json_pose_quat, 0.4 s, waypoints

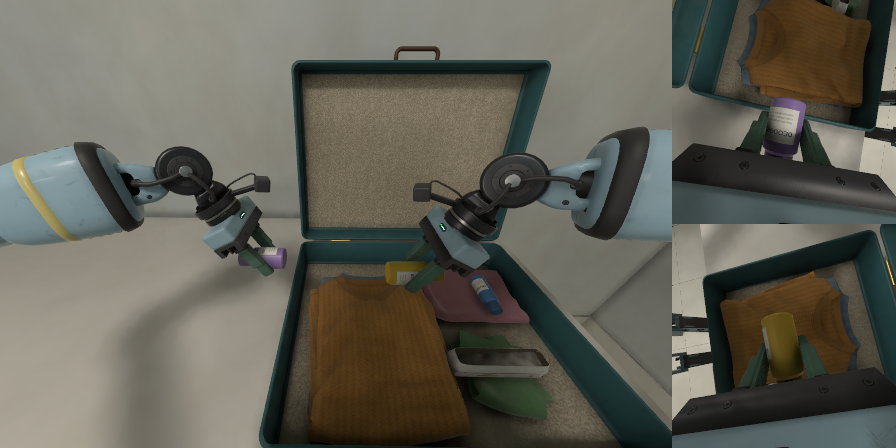R 486 -133 218, 0 49 -87, 100 -1 0, 39. L 532 132 210, 0 -47 -88, -100 1 0, 41. Base. Head 0 34. Camera 205 0 521, 83 0 -56, 0 -100 0
{"right": {"position": [0.486, -0.133, 0.218], "rotation": [0.182, -0.686, -0.681, -0.180], "gripper": 0.039}, "left": {"position": [0.532, 0.132, 0.210], "rotation": [0.172, 0.684, -0.688, 0.171], "gripper": 0.041}, "base": [0.000, 0.000, 0.000], "head": [0.000, 0.601]}

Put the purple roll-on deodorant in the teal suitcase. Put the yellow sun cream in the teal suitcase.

{"right": {"gripper": 0.034}, "left": {"position": [0.532, 0.133, 0.211], "gripper": 0.036}, "base": [0.014, -0.062, -0.002]}
